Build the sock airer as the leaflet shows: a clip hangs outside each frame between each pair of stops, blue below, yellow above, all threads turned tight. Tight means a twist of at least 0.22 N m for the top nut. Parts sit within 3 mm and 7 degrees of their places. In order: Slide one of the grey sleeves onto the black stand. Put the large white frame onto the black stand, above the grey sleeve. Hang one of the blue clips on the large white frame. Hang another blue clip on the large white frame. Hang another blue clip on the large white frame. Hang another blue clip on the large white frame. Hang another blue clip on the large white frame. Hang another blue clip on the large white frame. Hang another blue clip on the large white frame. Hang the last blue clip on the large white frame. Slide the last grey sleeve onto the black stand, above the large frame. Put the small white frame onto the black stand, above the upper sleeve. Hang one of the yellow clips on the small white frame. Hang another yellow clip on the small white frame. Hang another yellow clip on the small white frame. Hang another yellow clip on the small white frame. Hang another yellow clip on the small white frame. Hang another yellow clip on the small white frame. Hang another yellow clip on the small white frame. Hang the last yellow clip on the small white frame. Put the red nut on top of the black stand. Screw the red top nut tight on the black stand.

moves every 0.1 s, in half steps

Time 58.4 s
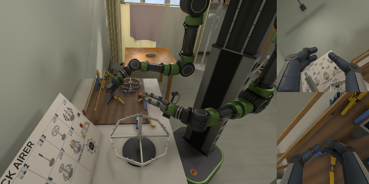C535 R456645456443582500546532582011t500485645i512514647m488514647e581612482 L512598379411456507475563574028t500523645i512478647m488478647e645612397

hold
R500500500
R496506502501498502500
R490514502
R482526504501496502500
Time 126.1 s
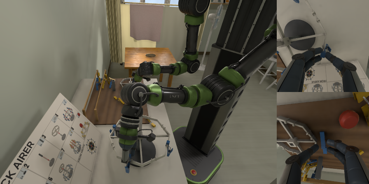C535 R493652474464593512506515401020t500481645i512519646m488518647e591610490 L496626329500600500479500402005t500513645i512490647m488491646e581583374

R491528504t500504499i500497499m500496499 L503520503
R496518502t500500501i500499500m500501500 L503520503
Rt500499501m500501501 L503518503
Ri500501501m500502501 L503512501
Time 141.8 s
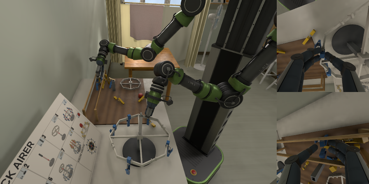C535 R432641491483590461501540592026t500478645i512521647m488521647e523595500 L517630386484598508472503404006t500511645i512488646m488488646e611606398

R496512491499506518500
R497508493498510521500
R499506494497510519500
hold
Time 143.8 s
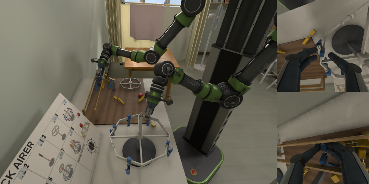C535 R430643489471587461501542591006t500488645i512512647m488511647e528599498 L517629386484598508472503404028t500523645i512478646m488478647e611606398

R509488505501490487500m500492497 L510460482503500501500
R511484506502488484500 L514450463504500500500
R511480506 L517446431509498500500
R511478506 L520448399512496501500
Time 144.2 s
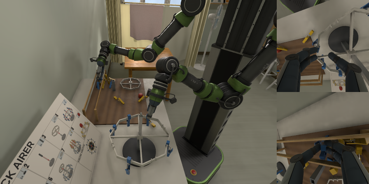C535 R432641490480589460499541591006t500488645i512512646m488511647e524596499 L518622381484598510472506404028t500523645i512478646m488478647e610605395

R510474507500500500500 L524452377514496502500
R510472508500502504500 L526456368515496504500
R509470511499506507500 L525456366514498507500
R508468514499508507500 L525456366512498508500
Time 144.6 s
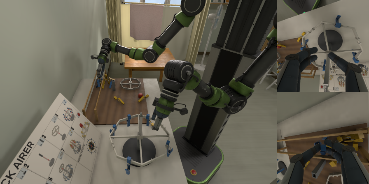C535 R433636492478589460500541591006t500488645i512512646m488511647e526597499 L522614356481596520474515405028t500523645i512478646m488478647e608603386

R511464515496508506500 L525456366511498510500
R512460517497506508500 L525456366509498511500
R515456519497504508500 L526458363508496512500
R519452522498504510500 L525458366506496513500
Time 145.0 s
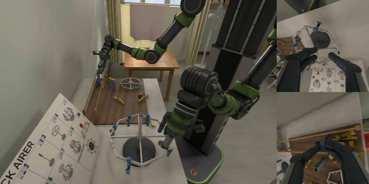C535 R435630495472587459502543590006t500488645i512512646m488511647e529599500 L526606333474593525474519405028t500523645i512478646m488478647e606600374

R521448523498504510500 L526458368504498514500
R523446522499504507500 L525460375502498514500
R522446514502500505500 L522466398501498513500
R523448498507494506500 L517474425500498509500
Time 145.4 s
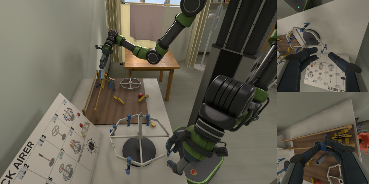C535 R438621498468586460501542591006t500488645i512512646m488511647e532600501 L529600312467590527474519405028t500523645i512478646m488478647e605596362

R524454461515486515500 L510484458
R527462418525478526500 L505494482499500503500
R530470381532470538500
R531474363537462547500
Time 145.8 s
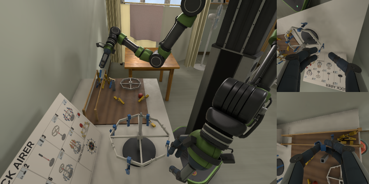C535 R442615484458585469483527595006t500488645i512512646m488511647e537603495 L530599309466590527474518405028t500523645i512478646m488478647e605594359

R531476359537458549500
R530480362537454549500
R529482369537452547500 L503498501
R529484375537450547500
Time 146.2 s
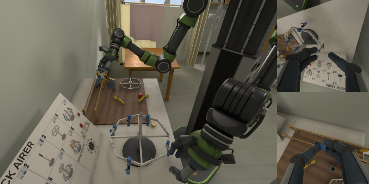C535 R446611460442577474454495589006t500488645i512512646m488511647e546608485 L530599309466590527474518405028t500523645i512478646m488478647e605594359

R527486380534450546500
R527488385534448546500
R525490390533446544500
R525490395532444543500
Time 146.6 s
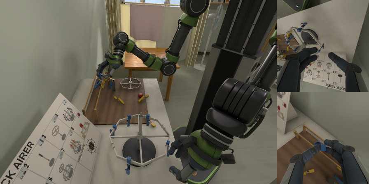C535 R450609440431565469435463566006t500488645i512512646m488511647e551609479 L530599309466590527474518405028t500523645i512478646m488478647e605594359

R524492397531444541500
R523492400531442541500
R523494404531440539500
R523496409530440537500
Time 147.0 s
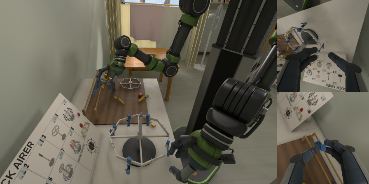C535 R454608422429556456430436532006t500488645i512512646m488511647e552609475 L530599309466590527474518405028t500523645i512478646m488478647e605594359

R521496414530440537500
R519496415529438535500
R518498417529438535500
R519498419528436533500
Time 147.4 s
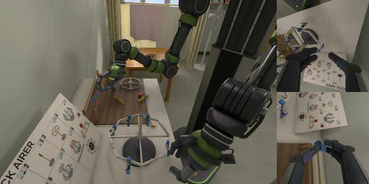C535 R457608407437550440441420495006t500488645i512511646m488511647e550608471 L530599309466590527474518405028t500523645i512478646m488478647e605594359

R518498424528436533500
R517498426529436531500t500507497m500491496
R516500429529436531500
R517502431528434529500
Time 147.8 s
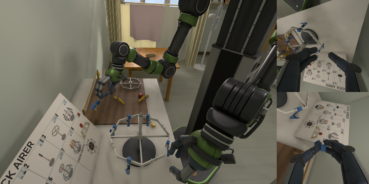C535 R460608395451551429462415465006t500488645i512511646m488511647e546606466 L530599309466590527474518405028t500523645i512478646m488478647e605594359

R516502434528434529500
R515502436529434526500
R515502436529434526500
R515502436529434526500
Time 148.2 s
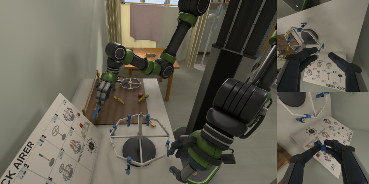C535 R463609382475559423500420439006t500488645i512511646m488511647e540603459 L530599309466590527474518405028t500523645i512478646m488478647e605594359

R514504439531434525500
R515504441531434525500
R514506443531434525500
R515506445532434523500
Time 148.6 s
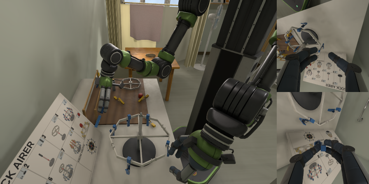C535 R465610372493569428532433433006t500488645i512511646m488511647e535598450 L530599308466590527474518405028t500523645i512478646m488478647e606594359

R516506447532434523500
R516506447534434522500
R515508450535436524500
R515508450535436524500
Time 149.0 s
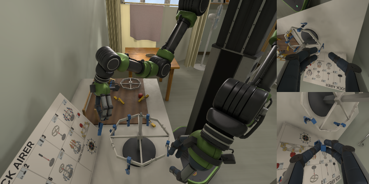C535 R468612363509582444566453441006t500488645i512511646m488511647e532591440 L530599308466590527474518405028t500523645i512478646m488478647e606594359

R515510451534436522500
R518510452534436522500
R517512455536436521500
R517512455537436523500
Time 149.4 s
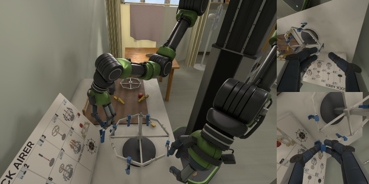C535 R471615354515595471592476468006t500488645i512511646m488511647e531584430 L530599308466590527474518405028t500523645i512478646m488478647e606594359

R516512458538438522500
R519514459539438524500
R518516461539438524500
R519518463539438524500
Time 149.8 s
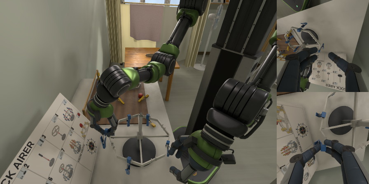C535 R473618347507600500600493501006t500488645i512511646m488511647e533577421 L530599308466590527474518405028t500523645i512478646m488478647e606594359

R518520468541440523500
R518522472541442523500
R520528482536450521500
R522530490527462516500
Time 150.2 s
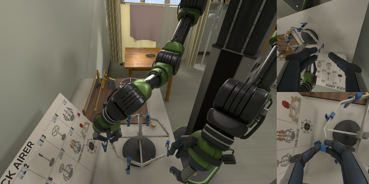C535 R476621343492597521595501531006t500488645i512511646m488511647e538572413 L530599308466590527474518405028t500523645i512478646m488478647e606594359

R522530501516476510500
R516524506507488506500
R510516508
hold
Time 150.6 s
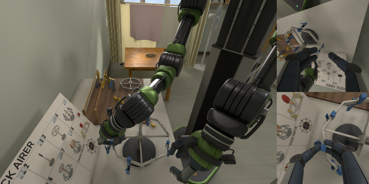C535 R479626343485595527591503541006t500488645i512511646m488511647e541574413 L530599308466590527474518405028t500523645i512478646m488478647e606594359

hold
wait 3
R500498504 L500498504
R501496506 L498498505
hold
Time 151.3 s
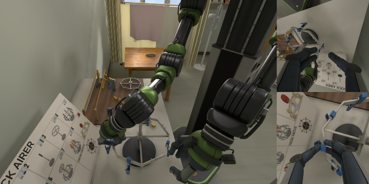C535 R479626343485595527591503541006t500488645i512511646m488511647e541575414 L530599309465590527474518405028t500523645i512478646m488478647e605594360

hold
hold
R500500504498494495500
R500500504493488490500
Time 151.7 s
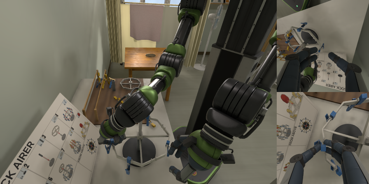C535 R479626344486595526591502542006t500488645i512511646m488511647e541575414 L530599309465590527474518405028t500523645i512478646m488478647e605594360

R499504507492482486500
R501506506489480485500
R501512506492484488500
R501516506
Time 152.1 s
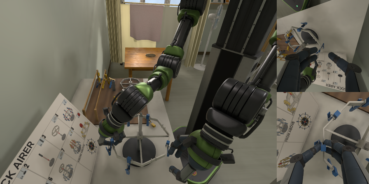C535 R478628344491598520586497552006t500488645i512511646m488511647e540579418 L530599309466590527474518405028t500523645i512478646m488478647e605594360

R502516504
R503516503499498498500
R504510500
R503508501
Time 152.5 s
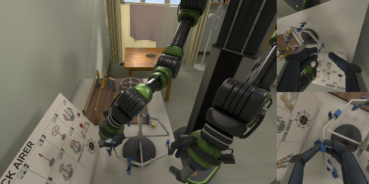C535 R479630344492598520585497553005t500488645i512511646m488511646e540579419 L530599309465590527474518405028t500523645i512478646m488478647e605594360

R503506503500498500500
hold
hold
hold
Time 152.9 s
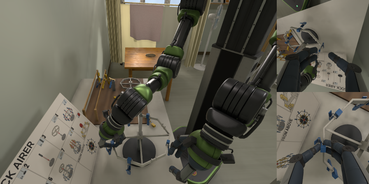C535 R479631344491598520585497553005t500488645i512510646m488510646e540579419 L530599309466590527474518405028t500523645i512478646m488478647e605594360

hold
hold
hold
hold
hold
hold
hold
Ri500496499
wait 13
R502500504
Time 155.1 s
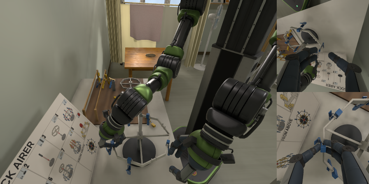C535 R479631344491598520585497553005t500488645i512510646m488510646e540579419 L530599309466590527474518405028t500523645i512478646m488478647e605594360

R502494504
R502486504
R503480503
R503474503
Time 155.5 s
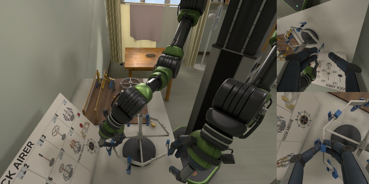C535 R479629344492598520585496553005t500488645i512511646m488510646e540579419 L530599309466590527474518405028t500523645i512478646m488478647e605594360

R502472504
R501476502
R499482503
R501490502
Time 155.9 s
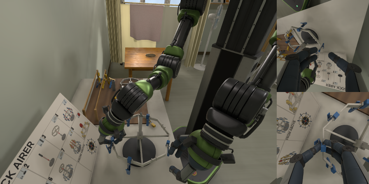C535 R479625344492598520585496553005t500488645i512511646m488510646e540579418 L530599309465590527474518405028t500523645i512478646m488478647e605594360

hold
hold
hold
R502500504497500499500
R500502504495498498500
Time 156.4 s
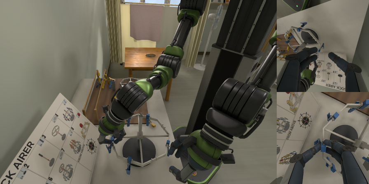C535 R479625344492598520585497553005t500488645i512511646m488510646e540579418 L530599309466590527474518405028t500523645i512478646m488478647e605594360

R500508504492496497500
R500510504491494495500
R500514504492494497500
R501516502494496496500
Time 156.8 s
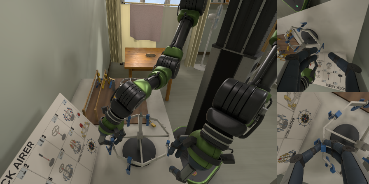C535 R479627344493599514583497556005t500488645i512511646m488510646e540581421 L530599309466590527474518405028t500523645i512478646m488478647e605594360

R501518502
R502518504
R502514504
R502510504
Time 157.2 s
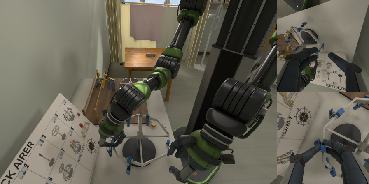C535 R479630344494599514582497557005t500488645i512511646m488510646e540582422 L530599309466590527474518405028t500523645i512478646m488478647e605594360

hold
hold
hold
hold
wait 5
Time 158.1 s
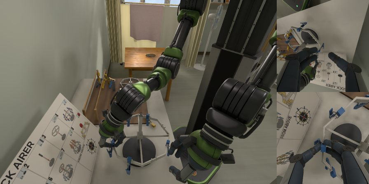C535 R479631344494599514582497557005t500488645i512511646m488510646e540582422 L530599309466590527474518405028t500523645i512478646m488478647e605594360

hold
hold
hold
hold
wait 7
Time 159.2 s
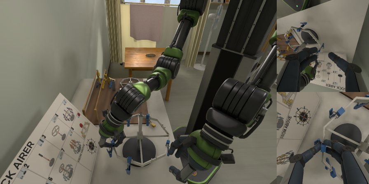C535 R479631344494599514582497557005t500488645i512511646m488510646e540582422 L530599309466590527474518405028t500523645i512478646m488478647e605594360

hold
hold
hold
hold
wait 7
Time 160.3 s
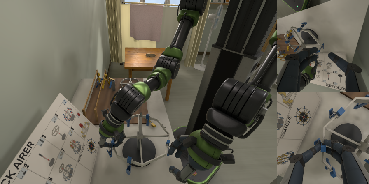C535 R479631344494599514582497557005t500488645i512511646m488510646e540582422 L530599309466590527474518405028t500523645i512478646m488478647e605594360

hold
hold
hold
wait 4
Rt500507498
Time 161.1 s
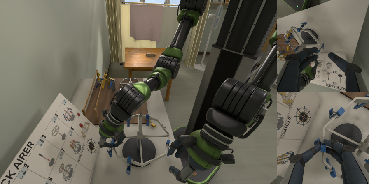C535 R479631344494599514582497557005t500488645i512511646m488510646e540582422 L530599309466590527474518405028t500523645i512478646m488478647e605594360

Rt500503499i500498499m500496498
Rt500499500i500501500m500501500
Rt500499500i500502500m500502500
Rt500497500i500503500m500503500
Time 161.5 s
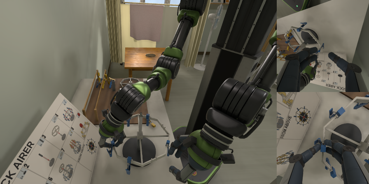C535 R479631344494599514582497557009t500486646i512512646m488513647e540582422 L530599309466590527474518405028t500523645i512478646m488478647e605594360

Rt500496500i500504500m500503500
Rt500491500i500509500m500509500
Rt500493500
Rt500495500
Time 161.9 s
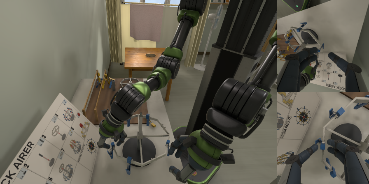C535 R479631344494599514582497557025t500478646i512520646m488520647e540582422 L530599309466590527474518405028t500523645i512478646m488478647e605594360

hold
hold
R503492501
R503482501
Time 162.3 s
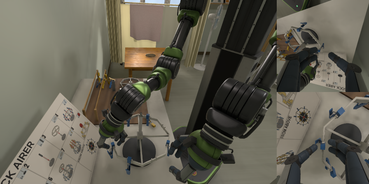C535 R479630344494599514582497557027t500477646i512521646m488522647e540582422 L530599309466590527474518405028t500523645i512478646m488478647e605594360

R500466509498504501500
R494454527498510501500
R482454558497524499500
R470462595497536497500
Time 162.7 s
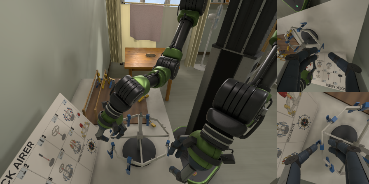C535 R478623349495599513587498549027t500477646i512521646m488522647e540584423 L530599309465590527474518405028t500523645i512478646m488478647e605594360

R461474623496548495500
R456484640496554495500
R454488646496556495500
R453492648497556497500
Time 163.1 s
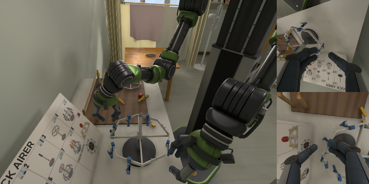C535 R470620373502600509598497520027t500477646i512521646m488522647e538591434 L530599309466590527474518405028t500523645i512478646m488478647e605594360

R453494648497558497500
R454498648497558499500
R454500646496558500500
R454502646496558500500
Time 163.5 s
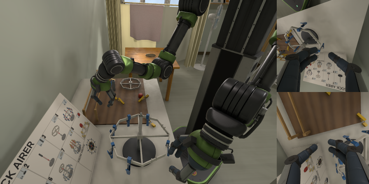C535 R462620398505600505599496486027t500477646i512521646m488522647e536596445 L530599309466590527474518405028t500523645i512478646m488478647e605594360

R454504648496558502500
R456506647496558502500
R455508645497556503500
R455510645497558503500
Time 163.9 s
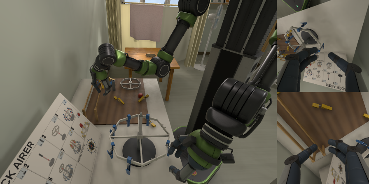C535 R454621423505600500588496453027t500477646i512521646m488522647e534599456 L530599309466590527474518405028t500523645i512478646m488478647e605594360

R455512645497558503500
R455516645498558505500
R457518644498556505500
R457520642499556507500
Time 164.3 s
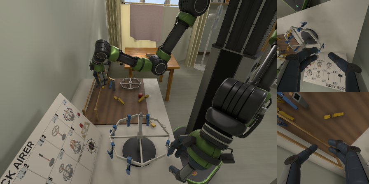C535 R446624448502600497567496426027t500477646i512521646m488522647e532600464 L530599309466590527474518405028t500523645i512478646m488478647e605594360

R457522642499558507500
R458524642500558509500
R460526641500556509500
R460528636500556509500
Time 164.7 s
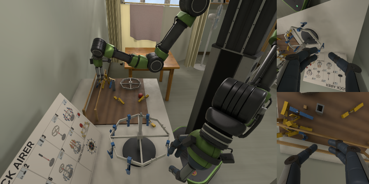C535 R438629473496600496538498407027t500477646i512521646m488522647e528600472 L530599309466590527474518405028t500523645i512478646m488478647e605594360

R466526619500548509500
R473522591501538506500
R484514558502524504500
R493506529
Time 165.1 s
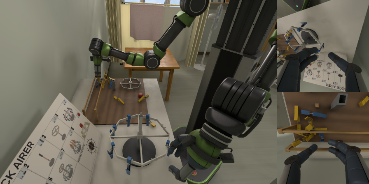C535 R433633488492600497517498401027t500477646i512521646m488522647e524598478 L530599309466590527474518405028t500523645i512478646m488478647e605594360

hold
R503496501501500502500
hold
hold
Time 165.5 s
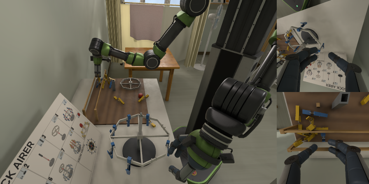C535 R433633488491600498516499401027t500477646i512521646m488522647e524598478 L530599309466590527474518405028t500523645i512478646m488478647e605594360

R502498499
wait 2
R502502499
R502508499
R502516499
